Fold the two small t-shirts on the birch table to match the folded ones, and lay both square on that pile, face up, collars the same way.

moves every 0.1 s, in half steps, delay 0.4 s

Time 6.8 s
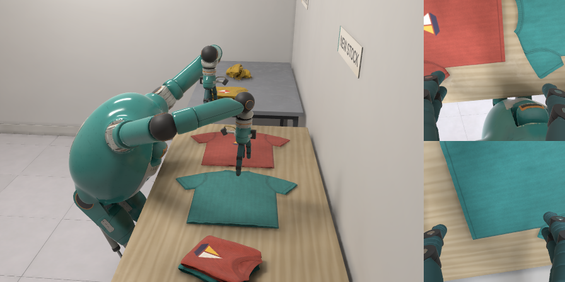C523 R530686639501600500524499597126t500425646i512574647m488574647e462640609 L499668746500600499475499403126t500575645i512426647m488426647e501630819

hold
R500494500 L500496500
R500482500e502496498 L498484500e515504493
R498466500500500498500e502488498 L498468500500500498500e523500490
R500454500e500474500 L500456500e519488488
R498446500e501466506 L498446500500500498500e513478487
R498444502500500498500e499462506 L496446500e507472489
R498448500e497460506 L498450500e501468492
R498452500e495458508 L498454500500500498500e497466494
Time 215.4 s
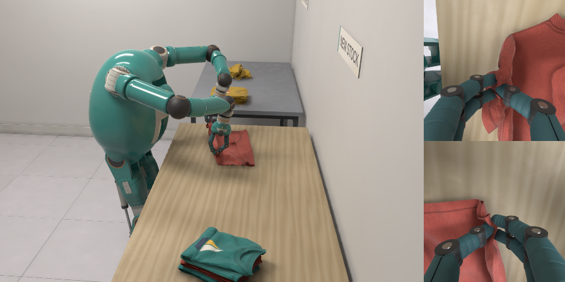C523 R508721744479598499402479500000t500491646i512504647m488505647e470651692 L501714818467594499594533499000t500509645i512496647m488496646e502641890

R525512500499500513500 L539520501499500515500
R521514501499500513500 L533524502501500512500
R517516502500500510500 L527526502501500512500
R513516501500500510500 L523526501501500512500
R510516500500500508500 L516526500500500510500
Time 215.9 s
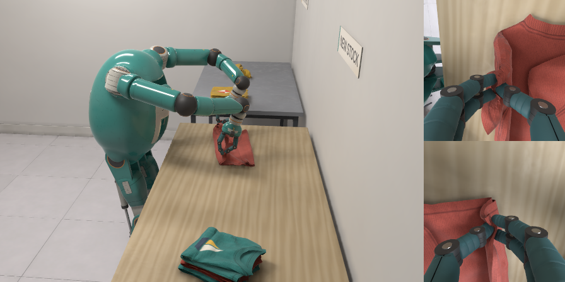C523 R517722744467594498406467501000t500492646i512504647m488505647e476652703 L514715819452588498588548499000t500509645i512496647m488496647e505646883

R508514500498500509500 L513526501500500510500
R506514501498500507500 L508524500500500508500
R502512501499500506500 L504520501500500508500
R500510500499500504500 L502516501499500506500
R500510500499500504500 L500514500499500504500
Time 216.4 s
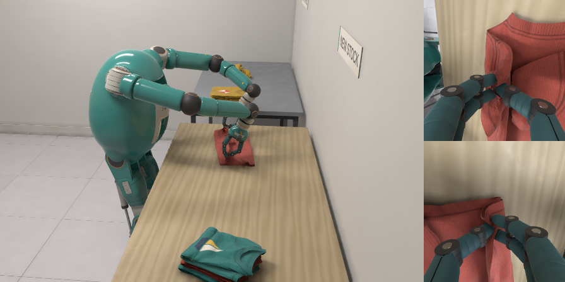C523 R521726744457590498410457501000t500492646i512504647m488505647e480656718 L522722819441581498581559499000t500509645i512496647m488496647e508653873

L500508500
hold
hold
hold
R502500500t500523487i500483491m500482491 L502502500m500516491
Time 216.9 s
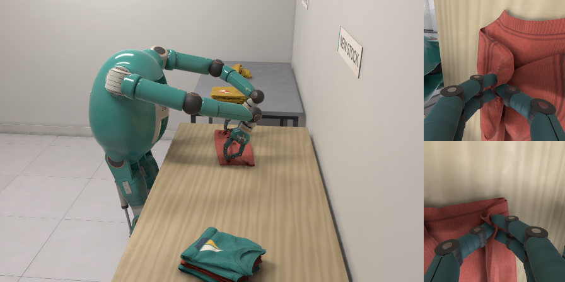C523 R522729744452588497412452501000t500492646i512504647m488505647e481658725 L522727819436577498577564498000t500509645i512496647m488496647e508657869

R504502499t500514492i500491495m500491495 L506502501t500488493i500508495m500507495
R506502501t500496498i500508499m500508499 L506502501t500506498i500490499m500490499
R506500501t500483500i500516500m500517500 L504502499t500519500i500483499m500479500
R506500501t500481500i500520500m500520500 L504502499t500521502i500479501m500479501
Rt500484501i500518501m500516501 L506502501i500482501m500484501
R504502501t500494500i500509500m500508500 L506502501t500506501i500490501
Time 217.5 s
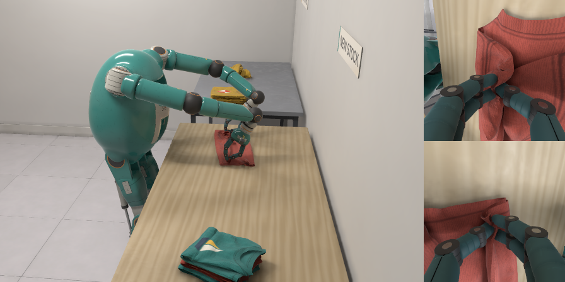C523 R522729744452588497412452501000t500491645i512505647m488506646e481659727 L523727819436577498577564498000t500509645i512495646m488495646e508657868

R506502501t500499500i500503500m500502500 Lt500501500m500497500
R506502501501500498500 L504498499501498496500
R504502501502498493500 L504494499502498489500
R504504499502498489500t500499501 L503490497501498487500
R502504500502500489500 L501490498501498487500
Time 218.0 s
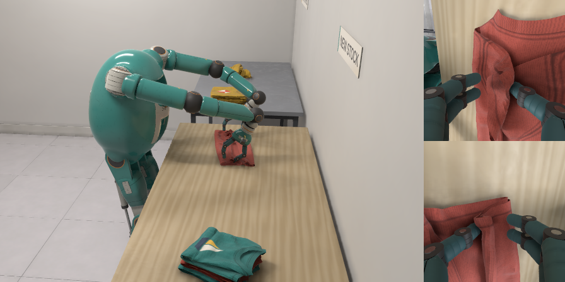C523 R524729744452588497412452501035t500474645i512526647m488526646e481659732 L524728819436577498577564499039t500529646i512473647m488472647e508657867

R500502500500500492500t500498501 L501492498503498485500
R500500500500500490500t500497501 L502492500503498485500
R500500500502500489500t500496501 L500490498503498485500
R498500500502498489500 L495490497500498484500e497474523
R496498501502498489500 L494490499502498483500
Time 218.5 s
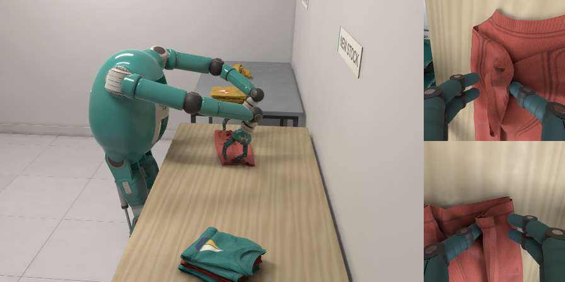C523 R525730745458591498409458500033t500475645i512526647m488526646e481658724 L525726818443582498582557500039t500529646i512472647m488472647e508655871

R496498501502500489500 L494490499502498483500
R498500500502500489500 L493494498502500483500
R499500502501498487500t500501500 L491496496500500484500
R498498500501498487500 L489496497500500482500
R498498500501500487500 L487496497502500481500
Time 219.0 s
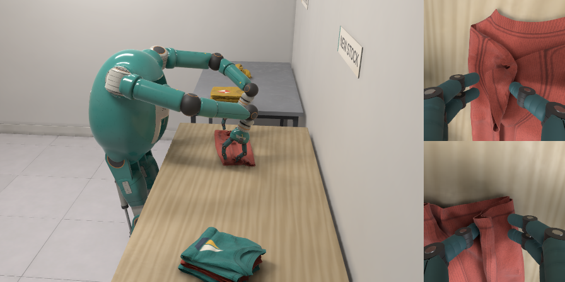C523 R524729745468595498405468499036t500472646i512526647m488526646e478656712 L525723818458591498591542504039t500529646i512472647m488472647e507647878

R498498500503500487500 L485496496502500481500
R498498500503498487500 L485498496500500482500
R498498500501498487500 L483500496500500482500
R497498503501498487500 L481502496501500479500
R498498500501500485500 L483502496501500479500
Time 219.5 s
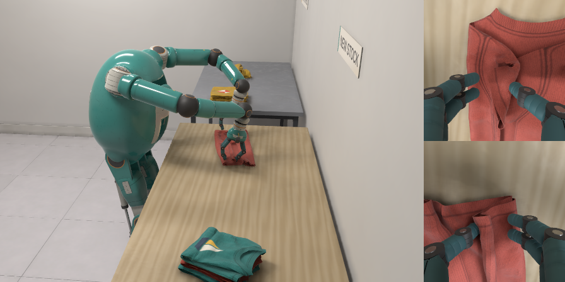C523 R524729745479598499402479498036t500473646i512526647m488526646e476655704 L522722817474597499596526504039t500529646i512472647m488472647e505643883

R498498500501500485500 L483502498501500479500
R498500500501500487500 L485502497501500479500
R498498500501500487500 L487502497501500479500
R500498500501500485500 L491504498502500481500
R500498500501500485500 L495504497501500479500
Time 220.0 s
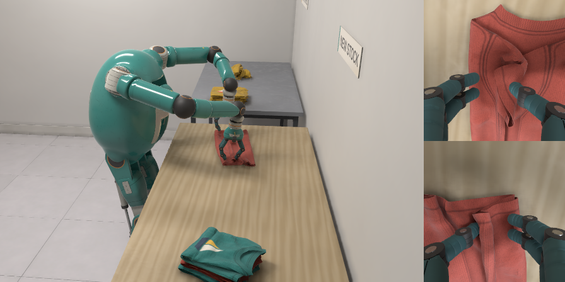C523 R524728745492600500400492497036t500473646i512526647m488526646e473653698 L518722816493600500600507504039t500529646i512472647m488472647e504641886

R500498500501500485500 L496510499501500479500
R500498502501500485500 L496514499501500479500
R500498502501500485500 L498514499501500479500
R500498502501500485500 L500512498501500479500
R500498500501500487500 L500508498501500479500
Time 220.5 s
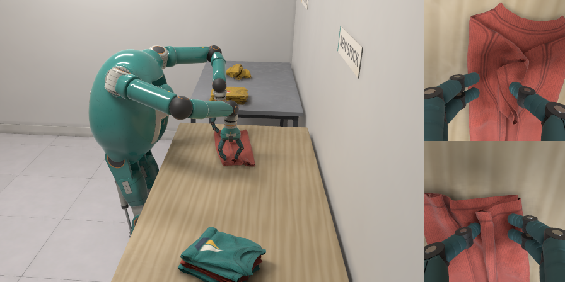C523 R524728746504600501400504496036t500473646i512526647m488526646e470653694 L516723816511599501599489504040t500529646i512472647m488472647e504641887

R498500500501500487500 L504504499500500482500e504504493
R500500502501500485500 L523500501499500488500
R502498501501500485500 L546498503501500494500
R502496501501500487500 L561494504501500496500
R502500501501500487500e494496493 L563492503
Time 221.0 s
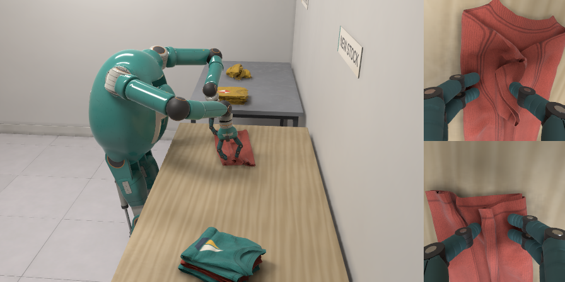C523 R524727746518598501402518496036t500473646i512526647m488526646e467653689 L516726815532595501595468504040t500529646i512472647m488472647e505645885

R511500503500500492500 L559488504500500498500
R524498505499500496500 L555486505
R534500506499500496500 L553492506
R542500504 L553496506
R542500504501500498500 L555500505e504492493
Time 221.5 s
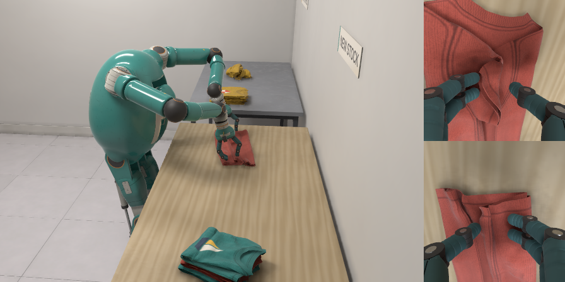C523 R525727746531595502405531496036t500473646i512526647m488526646e466652687 L530725816537593502593463504040t500529646i512472647m488472647e505643885

R536500504501500498500 L555502505
R525500502500500500500 L553504506
R517494502499500504500 L547504505
R513490501500500508500 L538502503500500502500
R510484500500500510500 L532498503501500504500
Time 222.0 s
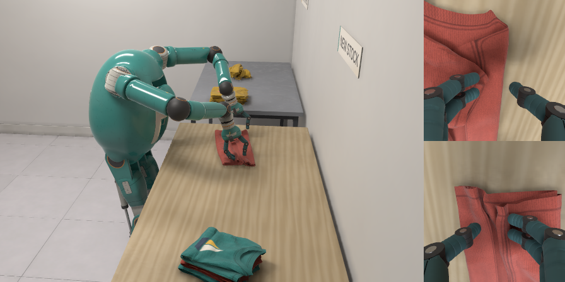C523 R535727748533594502406533497036t500473646i512526647m488526646e469653692 L544723817537593501593463504040t500529646i512472647m488472647e505641884

R508480500498500511500 L525486502500500508500
R508478500498500509500 L521476501499500513500
R506476501500500508500 L516466500499500513500
R504476501500500508500 L512464499499500513500
R502486500499500506500 L506476501
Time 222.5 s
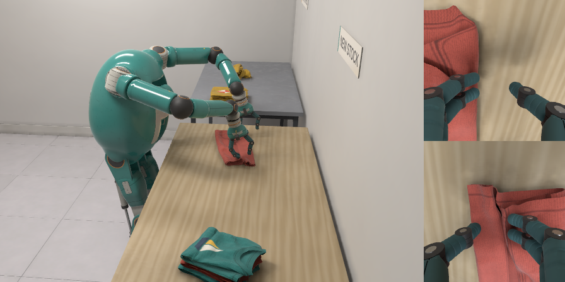C523 R539725748528596502404528497036t500473646i512526647m488526646e472652695 L555724818536593502593464504040t500529646i512472647m488472647e506642882

R500494500
L500500500
hold
R500498500 L500498500
R502496500 L500496500
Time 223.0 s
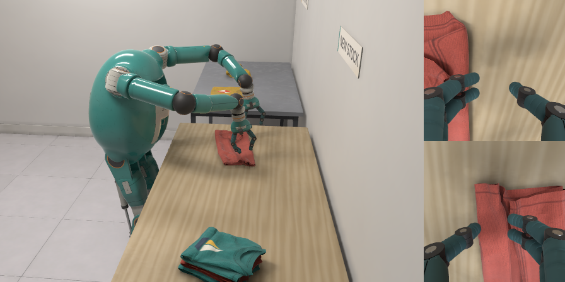C523 R540719748521598501402521496036t500473646i512526647m488526646e474649698 L559716818526597501596474504040t500529646i512472647m488472647e507638880

R502496500e508500490 Le507498504
R500496500500500498500e514508480 L500496500e515506511
Re518520473 Le518516516
Re521518474 L504490499e517516519
R502492500500500500500e521522476 Le516522517
Re520526479 Le516526515
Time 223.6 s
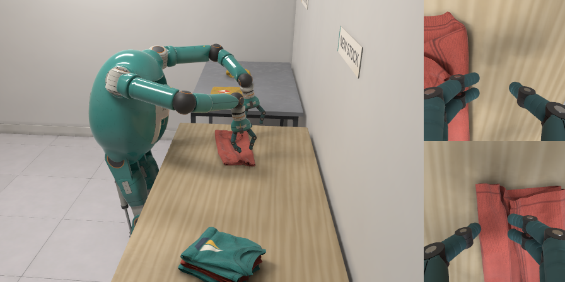C523 R541718748521598501402521496036t500473646i512526647m488526646e474648697 L559715818526597501596474504040t500529646i512472647m488472647e507638881

R502496500e518526481 L502496500e513526513
Re515526486 Le511526510
R500500500e514526488 L500500500e508526508
Re510522491 Le508522506
R498504500e509520494 L498504500e505520503
